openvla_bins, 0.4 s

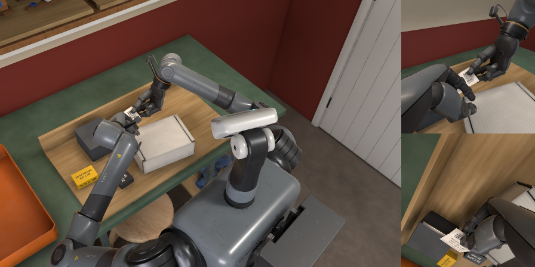R -238 -80 1399, -78 61 -14, 22 48 85, 0, tips 17 38 123, 24 51 125, 6 52 124, -13 41 57. L -227 -11 1324, 41 35 84, 50 69 -53, 0, tips 17 -36 124, 24 -56 124, 6 -44 75, -13 -40 67. Base. Camera 1167, 6 -65 -76

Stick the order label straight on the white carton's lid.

192 144 109 146 160 122 0 128 128 128 128 128 128 128 128 128 128 129 128 128 128 128 128 128 128 0 128 128 128 128 128 128 128 128 128 128 128 128 128 128 128
